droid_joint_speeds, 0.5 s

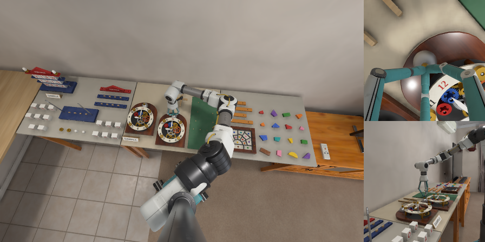R joints 41 56 -56 85 -115 79 57, 492 -332 77, 1 0 -100, -84 54 -1, 0, tips 0 -3 198, 6 5 200, -4 5 199. Torso joints 509. Base. Head -39 67. Camera 13 -42 1230, 31 -24 -92, -62 -78 0

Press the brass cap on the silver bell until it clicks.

[0.04, 0.05, 0.02, 0.10, 0.03, 0.08, 0.04, 1.00, 0.000, 0.000, 0.000, 0.000, 0.000, 0.000, 0.000, 0.000, 0.000, 0.000, 0.000, 0.000, 0.000, 0.00, 0.00]
